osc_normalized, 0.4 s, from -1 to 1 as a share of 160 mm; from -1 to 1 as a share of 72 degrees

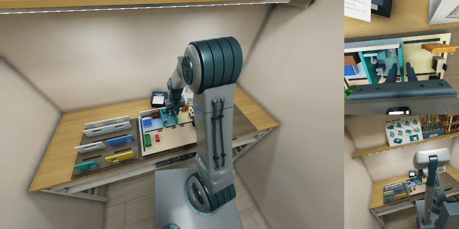R 490 84 78, 0 0 -100, 18 -98 0, 24. Base. Camera 1 143 644, 65 -6 -76, -9 -100 0

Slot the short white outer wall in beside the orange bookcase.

[-0.023, 0.073, 0.318, 0.007, -0.001, 0.007, 0.56, 0.000, 0.000, 0.000]
